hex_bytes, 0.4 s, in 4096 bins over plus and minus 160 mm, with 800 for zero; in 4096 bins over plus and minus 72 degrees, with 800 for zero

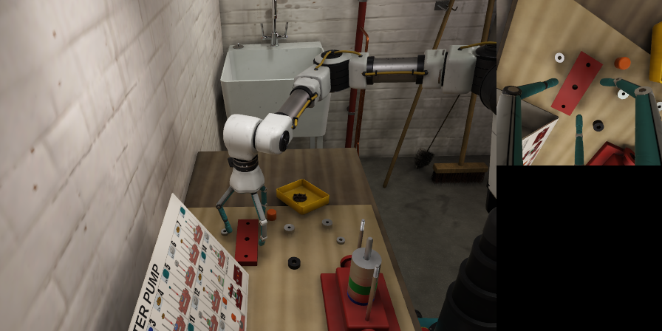R -31 721 777, 1 100 0, 100 -1 -4, 98, tips 0 -56 200, 48 28 199, -48 28 199. Camera 788, -3 56 83, 100 5 0

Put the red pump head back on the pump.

806801859800800800705800800800800800800800800800
